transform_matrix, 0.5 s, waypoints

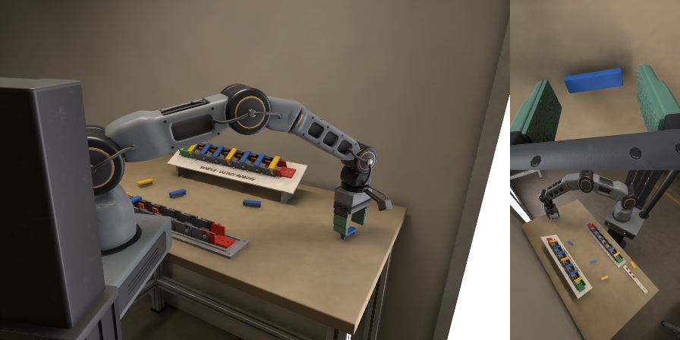R 363 -534 38, 0 0 -100, -78 62 0, 75. Base. Camera -558 -397 489, 94 13 -33, 15 -99 3
matrix: -0.620 -0.785 0.001 0.363 -0.785 0.620 0.001 -0.534 -0.001 0.000 -1.000 0.038; gripper: 0.075
base: 0.000 0.000 0.000

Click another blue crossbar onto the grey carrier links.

matrix: -0.620 -0.785 -0.003 0.364 -0.785 0.620 0.007 -0.535 -0.004 0.007 -1.000 0.024; gripper: 0.035
